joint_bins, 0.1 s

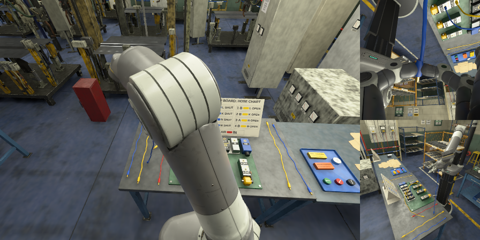R joints -48 20 -30 97 -46 115 27, 452 96 504, -35 -42 -84, 70 -71 7, 5, tips 0 -16 156, 30 102 174, 0 11 159, -30 94 177. Torso joints 983. Base. Head -13 45. Camera 20 139 995, 69 -16 -71, -22 -97 0

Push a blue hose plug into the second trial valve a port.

135 129 127 127 129 116 119 0 128 128 128 128 128 128 128 128 128 128 128 128 128 128 128 128 128 128
